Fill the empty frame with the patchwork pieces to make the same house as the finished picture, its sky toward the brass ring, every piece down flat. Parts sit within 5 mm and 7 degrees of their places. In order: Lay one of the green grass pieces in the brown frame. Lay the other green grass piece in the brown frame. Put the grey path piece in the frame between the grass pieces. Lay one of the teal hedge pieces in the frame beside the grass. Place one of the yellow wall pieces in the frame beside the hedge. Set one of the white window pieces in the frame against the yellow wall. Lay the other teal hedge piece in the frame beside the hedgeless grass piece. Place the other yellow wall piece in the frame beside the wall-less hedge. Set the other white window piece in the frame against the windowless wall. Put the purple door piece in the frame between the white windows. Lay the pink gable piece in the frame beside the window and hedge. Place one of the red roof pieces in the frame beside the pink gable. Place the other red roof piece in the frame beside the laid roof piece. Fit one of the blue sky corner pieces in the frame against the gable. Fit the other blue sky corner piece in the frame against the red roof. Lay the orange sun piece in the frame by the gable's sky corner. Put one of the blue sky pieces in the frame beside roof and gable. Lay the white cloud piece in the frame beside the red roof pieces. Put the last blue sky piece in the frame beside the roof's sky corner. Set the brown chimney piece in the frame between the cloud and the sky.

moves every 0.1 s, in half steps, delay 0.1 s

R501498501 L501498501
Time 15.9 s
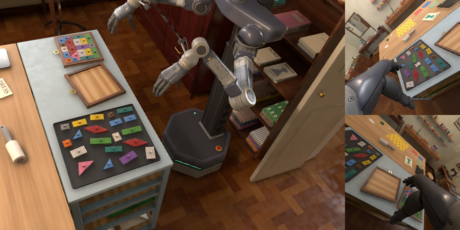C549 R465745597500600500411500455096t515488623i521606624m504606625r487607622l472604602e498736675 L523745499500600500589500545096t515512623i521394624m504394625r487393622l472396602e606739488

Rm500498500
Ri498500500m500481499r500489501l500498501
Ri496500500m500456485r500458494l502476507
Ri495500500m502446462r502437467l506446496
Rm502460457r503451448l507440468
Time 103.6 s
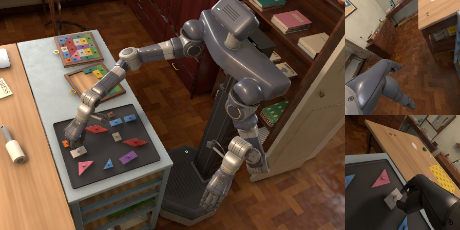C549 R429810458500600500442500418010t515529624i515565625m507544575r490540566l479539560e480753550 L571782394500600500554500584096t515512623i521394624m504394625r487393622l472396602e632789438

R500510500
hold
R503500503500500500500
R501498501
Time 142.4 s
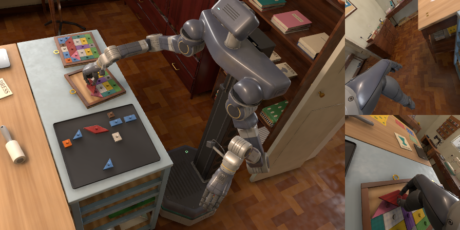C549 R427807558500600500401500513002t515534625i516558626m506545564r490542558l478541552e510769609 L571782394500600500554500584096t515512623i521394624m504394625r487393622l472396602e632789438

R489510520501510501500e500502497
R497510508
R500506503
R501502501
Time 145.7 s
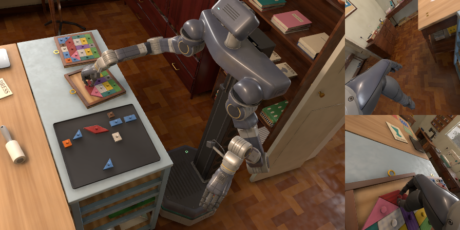C549 R425815563500600500402500522004t515534624i516560626m506545564r490541558l478541552e511773607 L571782394500600500554500584096t515512623i521394624m504394625r487393622l472396602e631789438

R503482497t500495500i499504500
R506470486500494500500i499505500m500500502r500499503l500499502e490486504
R510462470500488500500i499503500m500497505r500498504l500498505e484482504
R516464448500482500500i500501499m500499504r500498504e480486497
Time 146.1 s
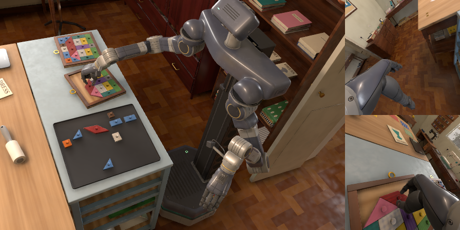C549 R426811561500600500402500519011t515529625i515565626m507545566r490541560l478540553e511771608 L571782394500600500554500584096t515512623i521394624m504394625r487393622l472396602e631789438

R522472425500474500500r500499503l500500503e477490488
R525482408499468501500m500500502r500500502l501500502e475492483
R529492401500464500500m500500502r500500502e472494477
R531496397500462500500m500500502r500500502l500500502e469496471
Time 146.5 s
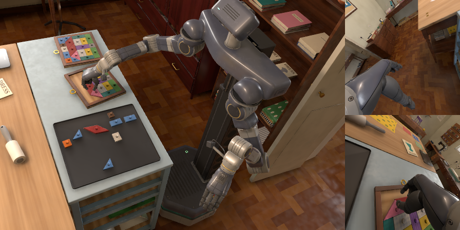C549 R430806543500600500400500499010t515529624i515565625m507543570r490540564l479539558e506769606 L571782394500600500554500584096t515512623i521394624m504394625r487393622l472396602e631789438

R531496397499462499500m500500502l500500502e468496467
R529498398499464499500m500500502r500501501e468496464
R529498398499464501500m500500502e466494460
R529500398499462501500m500500502e466492457
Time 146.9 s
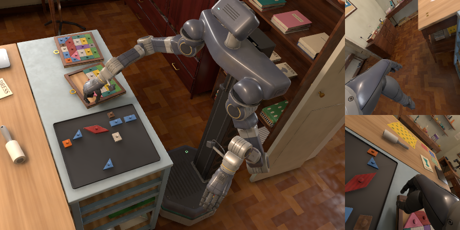C549 R436805521500600500404500471011t515528624i515566625m507543572r490540566l478539560e499768599 L571782394500600500554500584096t515512623i521394624m504394625r487393622l472396602e631789438

R529502401500462500500e465492453
R526508410500468500500e471494453
R523512421499472501500e478498457
R519518442497478500500e486502466
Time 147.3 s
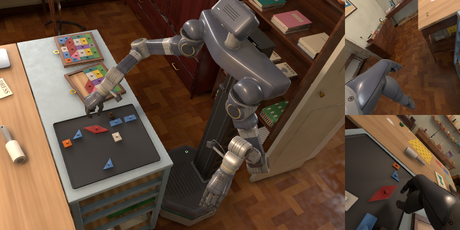C549 R442807500500600501415500447011t515528624i515566625m507543573r490540566l479539560e491766589 L571782394500600500554500584096t515512623i521394624m504394625r487393622l472396602e632789438

R513522462499486499500e493506476
R509520480500492500500e500506486
R503516494e503506494
R503508500e503504500
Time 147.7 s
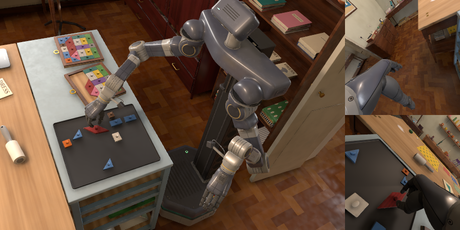C549 R444811492500600501421500438011t515528624i515566625m507543573r490540566l479539560e489766583 L571782394500600500554500584096t515512623i521394624m504394625r487393622l472396602e632789438

hold
hold
hold
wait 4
R500512503
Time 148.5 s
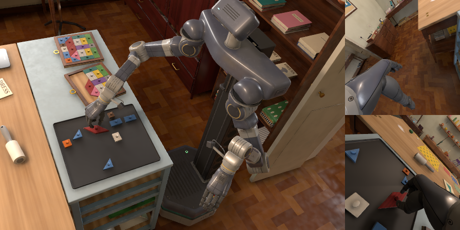C549 R444812492500600500421500439011t515528624i515566625m507543574r490540566l479539560e490767583 L571782394500600500554500584096t515512623i521394624m504394625r487393622l472396602e631789438

R500524503
R500524503
R500518503t500505500i500497500
R501512501i500496500
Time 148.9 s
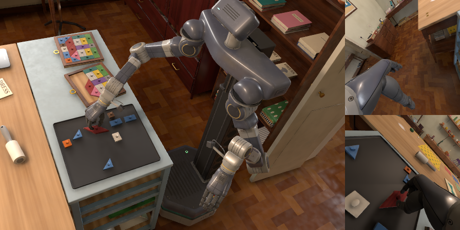C549 R444816492500600500421500439010t515529624i515565625m507543574r490540566l479539560e491769583 L571782394500600500554500584096t515512623i521394624m504394625r487393622l472396602e631789438

R501506501t500505500i500496500
Rt500505500i500496500
Rt500505500i500496500
Rt500501500i500495500
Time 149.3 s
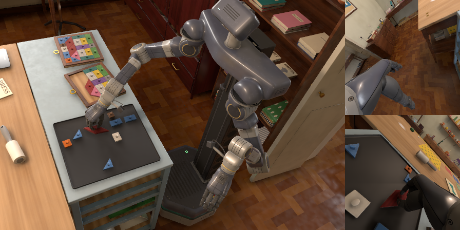C549 R444817492500600500421500439003t515534625i515561625m507543574r490540566l479539560e491770583 L571782394500600500554500584096t515512623i521394624m504394625r487393622l472396602e631789438

Rt501504499i501497499
R500494503t501509497i501493497m500500498r500500497l500500497
R501484504i501494498m500500497l501500497
R498466510499504501500t501509497i501493498m500500497r500500497
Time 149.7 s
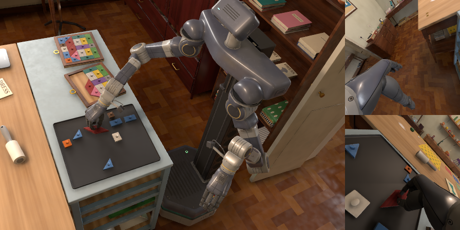C549 R444817492500600500421500439001t515535625i516560625m507543573r490540564l478539558e491769583 L571782394500600500554500584096t515512623i521394624m504394625r487393622l472396602e631789438

R494456520499508501500t500507498m500500497r500500497l501501498e493482513
R487454541500518500500t500504499i501495499m500500497l500500498e497482523
R480460562500526500500r500501498l500500498e504488530
R475474575499532499500l500500499e514496534
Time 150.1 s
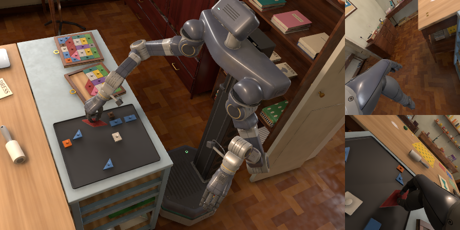C549 R442808499499600500415500447001t515535625i516560626m507543569r490540561l479540555e491767586 L571782394500600500554500584096t515512623i521394624m504394625r487393622l472396602e631789438

R472486580500536500500t500505499e518502533
R472494583500536500500e521506530
R471498585500536500500e521506527
R472498583501538499500e518504524
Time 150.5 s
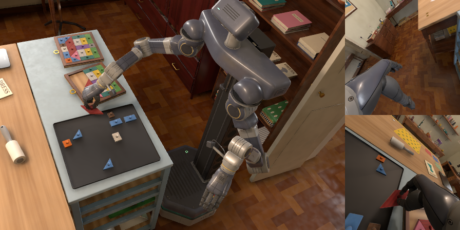C549 R435805516500600499404500471001t515535625i516560626m507543568r490541560l479540555e495767594 L571782394500600500554500584096t515512623i521394624m504394625r487393622l472396602e632789438

R472500583501538499500e515502521
R471500582500536500500e517502520
R471498582501536501500e515502519
R472498583501536501500e513500516
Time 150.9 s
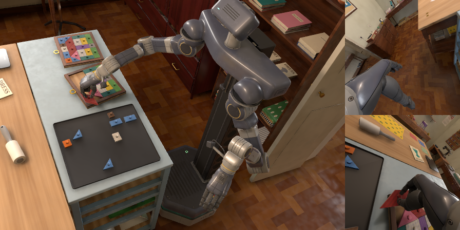C549 R429805534500600499400500499001t515535625i516560626m507543568r490541560l479540555e499768599 L571782394500600500554500584096t515512623i521394624m504394625r487393622l472396602e631789438

R472498583500536500500e510500513
R470498583500536500500e507496513
R470498583500538500500e503496509
R472500583500538500500e501494507
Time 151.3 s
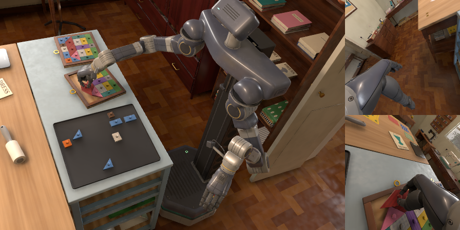C549 R422805552500600499403500526001t515535625i516560626m507543568r490541560l479540555e502768602 L571782394500600500554500584096t515512623i521394624m504394625r487393622l472396602e631789438

R472500580501536501500
R475502575503532500500
R480506565500528500500t501505498
R483510551500524500500
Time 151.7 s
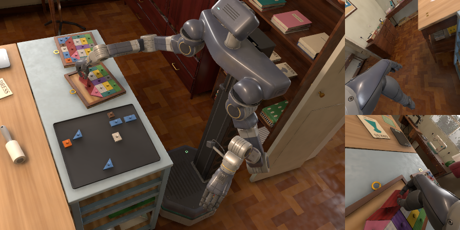C549 R416806569500600500414500550001t515535625i516560626m507543568r490541560l479540555e502767603 L571782394500600500554500584096t515512623i521394624m504394625r487393622l472396602e632789438

R487512538501518501500
R493510521501510501500
R498510510
R503506503e500496503
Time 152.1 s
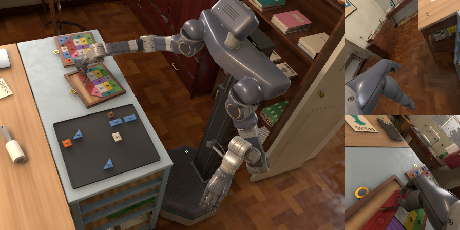C549 R413809576500600500420500560001t515535624i516560626m507543568r490541560l479540555e501767603 L571782394500600500554500584096t515512623i521394624m504394625r487393622l472396602e631789438

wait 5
R501498501
hold
hold
hold
R503508497500502500500
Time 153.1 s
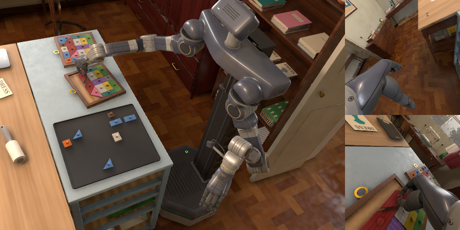C549 R413809577500600500420500560001t515535624i516560626m507543568r490541560l479540555e502767603 L571782394500600500554500584096t515512623i521394624m504394625r487393622l472396602e631789438

R503518497500504500500
R504520499
R503518500
R503514500
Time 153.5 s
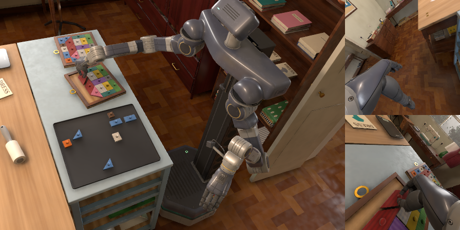C549 R414812576500600500421500561001t515535624i516560626m507543568r490541560l479540555e502768602 L571782394500600500554500584096t515512623i521394624m504394625r487393622l472396602e631789438

R503510500
R504506504
R506502506
R506500506
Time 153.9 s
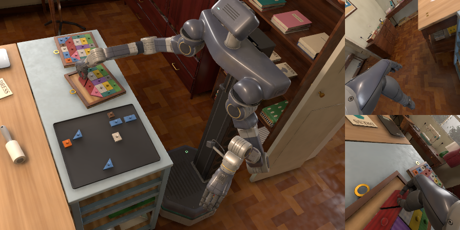C549 R414815577500600500421500561001t515535624i516560626m507543568r490541560l479540555e503769602 L571782394500600500554500584096t515512623i521394624m504394625r487393622l472396602e631789438

hold
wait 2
Rt501503499i500497499
R501498499t501500500i500499500
Rt500499500i500502500
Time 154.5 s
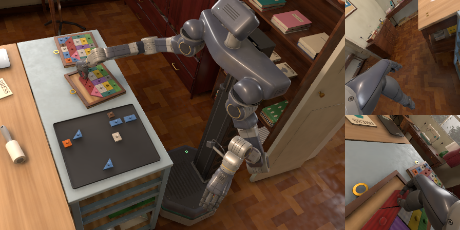C549 R414815577500600500421500561002t515535624i516560626m507543568r490541560l479540555e503769602 L571782394500600500554500584096t515512623i521394624m504394625r487393622l472396602e631789438

R503496500t500497500i500503500
R503490500t500496500i500504500
R503480497500498500500t500496500i500504500
R503470486500494500500i499502500m500500502r500500502l500500502
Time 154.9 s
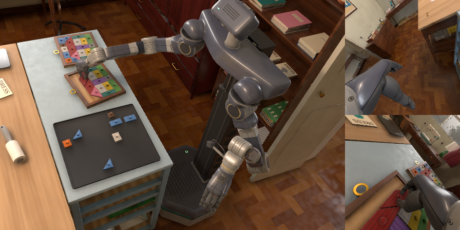C549 R414815577500600500421500561006t515532624i516563626m507543568r490541560l479540555e503769602 L571782394500600500554500584096t515512623i521394624m504394625r487393622l472396602e631789438

R504462473500490500500m500499503r500499504
R506464449500480500500m500499503r500499504e486484500
R509472429500472500500m499500502l500500502e484486496
R511482417500466500500m499500502r500500502e485494487
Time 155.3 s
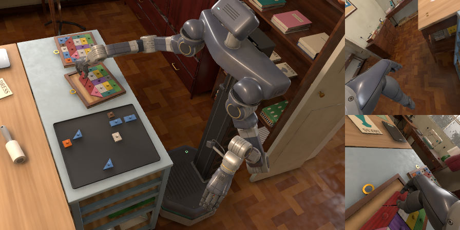C549 R415808571500600500416500554009t515529624i515565626m507542571r490540564l478540556e501767603 L571782394500600500554500584096t515512623i521394624m504394625r487393622l472396602e631789438

R511490408500464500500l500500502e485498481
R512496407500464500500m500501502e482498479
R512498407499464501500e480498477
R511498408499464501500l501499501e480496474
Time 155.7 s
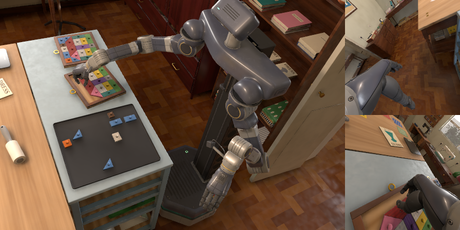C549 R417805551500600500405500530009t515529624i515565626m506542573r490540566l478540559e498766599 L571782394500600500554500584096t515512623i521394624m504394625r487393622l472396602e631789438

R511498408499464499500e479494470
R511500408500462500500m500500501e476494467
R511500408500462500500e476494467
R512498407500464500500e475492463
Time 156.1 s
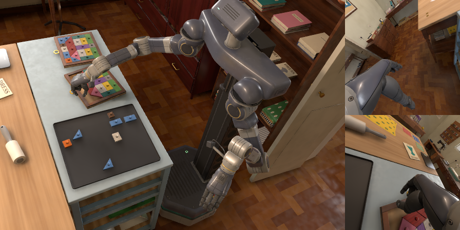C549 R419805531500600500400500502010t515529624i515565626m506543574r490540566l479539560e493765593 L571782394500600500554500584096t515512623i521394624m504394625r487393622l472396602e631789439

R511496408499464501500e476490459
R511498408499464501500e478490457
R511498408497464500500e476488453
R511500408499464499500e476488450
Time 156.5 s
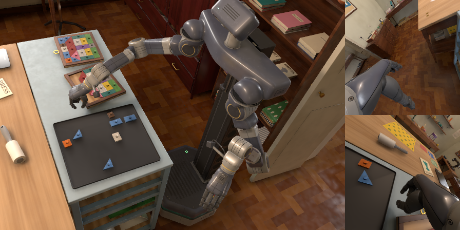C549 R421805510500600501403500475010t515529624i515565626m506543574r490540566l479539560e487762584 L571782394500600500554500584096t515512623i521394624m504394625r487393622l472396602e631789439

R511502411500464500500e479488447
R511508417499466501500e485492448
R511512428499472501500e489494452
R509518446499478501500
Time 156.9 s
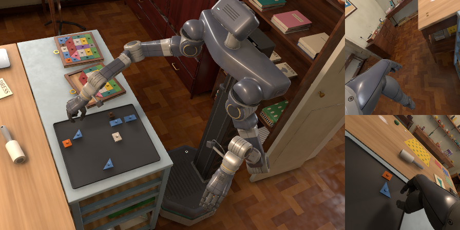C549 R423806490500600500414500450010t515529624i515565626m506543574r490540566l479539560e483760573 L571782394500600500554500584096t515512623i521394624m504394625r487393622l472396602e632789438

R506522463500484500500
R503520483500492500500
R503514494
hold
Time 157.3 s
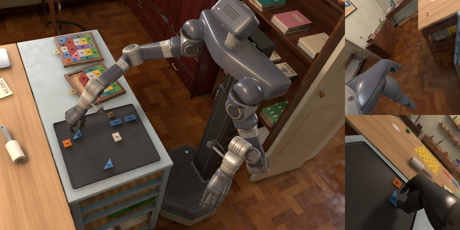C549 R424811481500600501420500439010t515529624i515565626m506543574r490540566l479539560e482760566 L571782394500600500554500584096t515512623i521394624m504394625r487393622l472396602e632789439

hold
hold
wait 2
R500500503
hold
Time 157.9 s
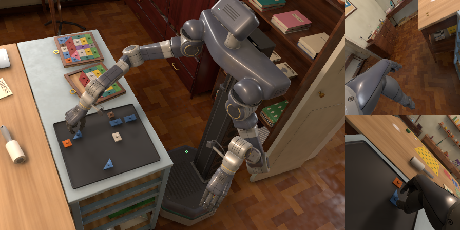C549 R424812481500600500420500440010t515529624i515565626m506543574r490540566l479539560e483761566 L571782394500600500554500584096t515512623i521394624m504394625r487393622l472396602e632789439

hold
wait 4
R503512503
R503524503
R501524501
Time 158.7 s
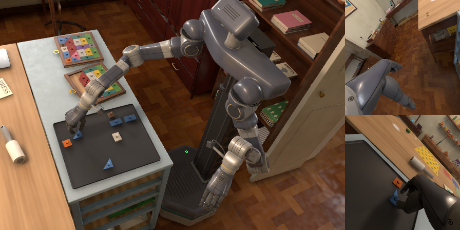C549 R424813481500600500420500440010t515529624i515565626m506543574r490540566l479539560e483761566 L571782394500600500554500584096t515512623i521394624m504394625r487393622l472396602e632789439

R501518501t500504500i500494500
R501512501t500505500
R501506501t500505500i501493500
Rt500502500i501493500
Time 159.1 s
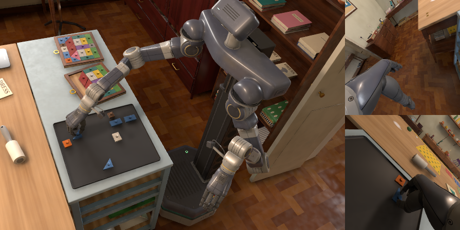C549 R424817481500600500420500440005t515532624i515561626m506543574r490540566l479539560e484763566 L571782394500600500554500584096t515512623i521394624m504394625r487393622l472396602e631789439

Rt500499500i501493500
Rt501503499i501495498
Rt501509498i501492497m500500498r500500498l500500498
R503494503t501512497m500500497r500500497l500500497
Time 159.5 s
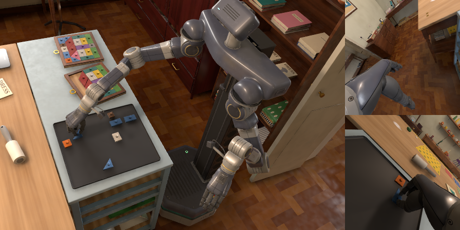C549 R424817481500600500420500440004t515531625i516556627m506543574r490540566l479539560e484763566 L571782394500600500554500584096t515512623i521394624m504394625r487393622l472396602e631789439

R504484504t501511497m500500497
R504468510500506500500t501509497m500500497r500500497l501500497
R503456520500512500500t501508498m500500497r500500497
R507454538500524500500i502491497m500500497r500500497l501501498e497486531
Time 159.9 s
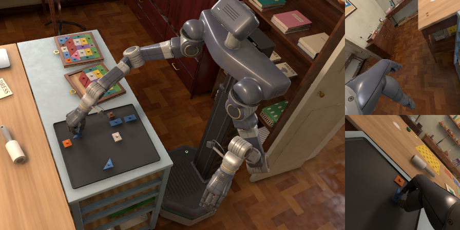C549 R424814482500600500419500441002t515533624i516557626m506543571r490540563l479539556e483763567 L571782394500600500554500584096t515512623i521394624m504394625r487393622l472396602e632789439

R512458558500538500500
R513472571500546500500i501492497m500500497r500501498l500501498
R515486575499550499500
R515496578499552499500
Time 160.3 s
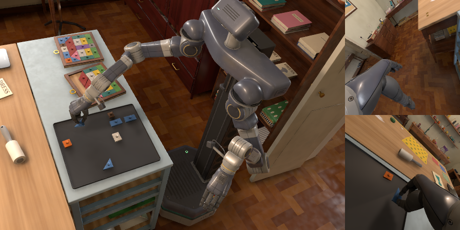C549 R426806493500600500407500463002t515533625i516557626m506543568r491540560l479540554e484762575 L571782394500600500554500584096t515512623i521394624m504394625r487393622l472396602e632789438

R515498578500552500500m500501498r499501499l500501499e515512530
R515500578501552499500
R516500579501552499500
R516502579501552499500
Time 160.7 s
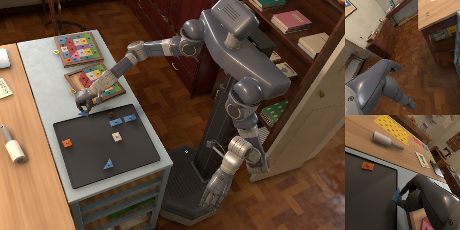C549 R429805510500600499400500501003t515533625i516557626m506545565r490541558l479541552e488765582 L571782394500600500554500584096t515512623i521394624m504394625r487393622l472396602e632789438

R515502578501552499500
R515502578501552499500e513510516
R516502577500550500500e513508516
R515504569500546500500
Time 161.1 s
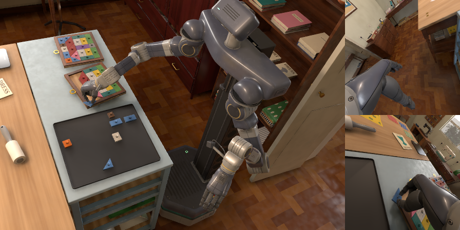C549 R432805527500600499408500540003t515533625i516557626m506545565r490541558l479541552e492769586 L571782394500600500554500584096t515512623i521394624m504394625r487393622l472396602e632789438

R514506562501542499500
R509510550501534499500
R507514535501524499500
R505514523501514499500
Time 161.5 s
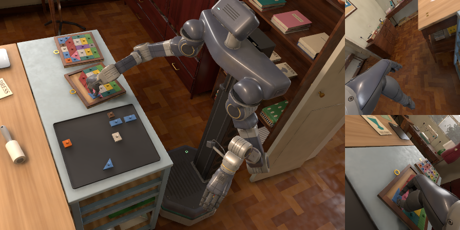C549 R435807540500600499425500566003t515533625i516557626m506545565r490541558l479541552e495772588 L571782394500600500554500584096t515512623i521394624m504394625r487393622l472396602e632789438

R503510511
R501506504501502501500
hold
hold
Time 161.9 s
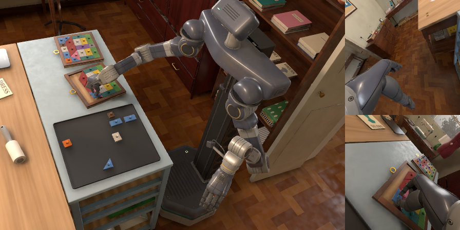C549 R435809543500600500430500571003t515533625i516557626m506545565r490541558l479541552e497773589 L571782394500600500554500584096t515512623i521394624m504394625r487393622l472396602e632789438

hold
hold
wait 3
R501508501
R503518503500502500500
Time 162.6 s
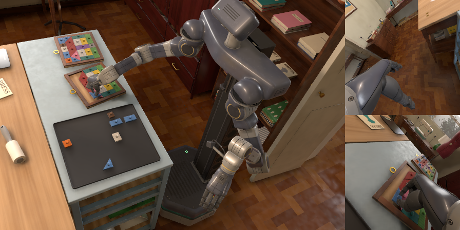C549 R435810543500600500430500571003t515533625i516557626m506545565r490541558l479541552e497773588 L571782394500600500554500584096t515512623i521394624m504394625r487393622l472396602e632789438

R503520503
R501518501
R501514501e501500501
R501510501e500498503
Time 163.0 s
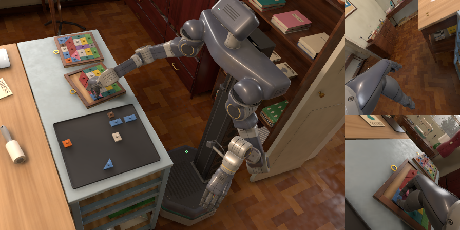C549 R435814543500600500430500572003t515533625i516557626m506545565r490541558l479541552e498775588 L571782394500600500554500584096t515512623i521394624m504394625r487393622l472396602e632789438

R508504503
R516502504
R511502503
R506502503
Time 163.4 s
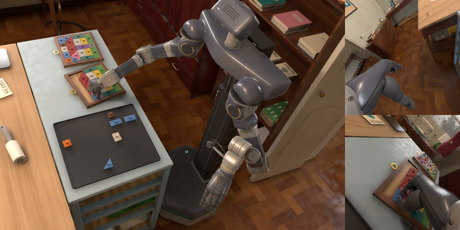C549 R437815544500600500430500572003t515533625i516557626m506545565r490541558l479541552e499775589 L571782394500600500554500584096t515512623i521394624m504394625r487393622l472396602e631789438

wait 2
R503500500t501504499i501496499
R503498500t499500500i500499500
Rt500498500i500501500
R501498501t500497500i500502500
R501490501t500496500i499504500
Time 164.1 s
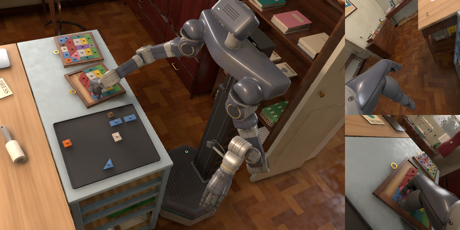C549 R437815544500600500430500572004t515532625i516559626m506545565r490541558l479541552e499776589 L571782394500600500554500584096t515512623i521394624m504394625r487393622l472396602e631789438

R503480500t500495500i499507499m500500502r500500502l500499502
R506470492499494501500t500498500r500500503l500500503
R507462482500488500500i500503500m500498505r500500504l500499503
R510464470500480500500m500498505r500500504l500500503
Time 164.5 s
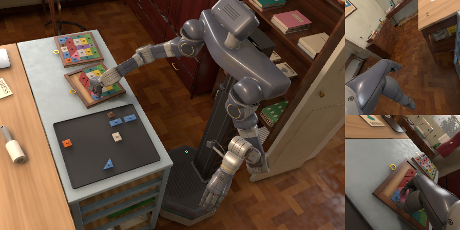C549 R438812543500600500429500571012t515528625i515565625m507545566r490541560l478541554e498775589 L571782394500600500554500584096t515512623i521394624m504394625r487393622l472396602e631789438

R513472456500472500500i500499500m500500502e486484497
R515484449500466500500m500500502r500500502l500500502e487486496
R516492448500464500500m500500502r500500502e492492494
R517498446499464499500m500500502e493496493
